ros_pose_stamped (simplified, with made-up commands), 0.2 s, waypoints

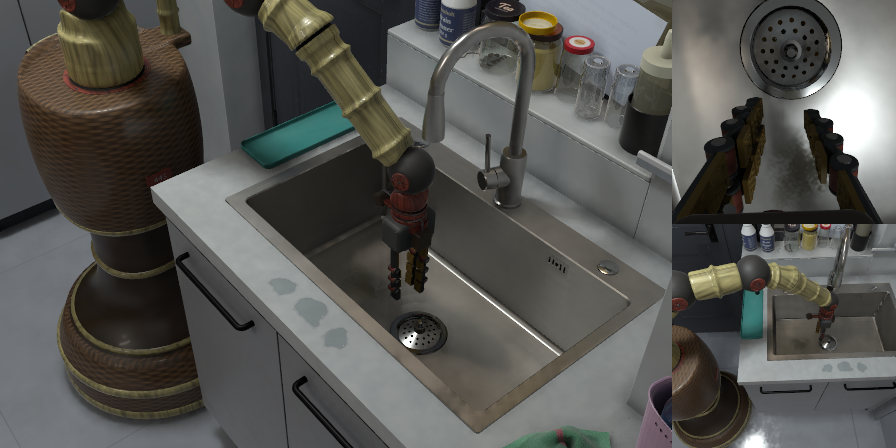R 734 236 657, 0 0 -100, -1 -100 0, 36. Base. Camera 1548 -553 1793, -60 46 -65, 62 78 -2
pose: {position: {x: 0.7340, y: 0.2362, z: 0.6571}, orientation: {x: 1.000, y: -0.007, z: 0.000, w: 0.001}}
gripper: {position: 0.0362}
base: {forward: 0.0000, left: 0.0000, turn_left: 0.000}

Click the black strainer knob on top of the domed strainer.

pose: {position: {x: 0.6852, y: 0.2500, z: 0.6843}, orientation: {x: 1.000, y: -0.007, z: -0.005, w: 0.002}}
gripper: {position: 0.0458}
base: {forward: 0.0001, left: 0.0000, turn_left: 0.000}
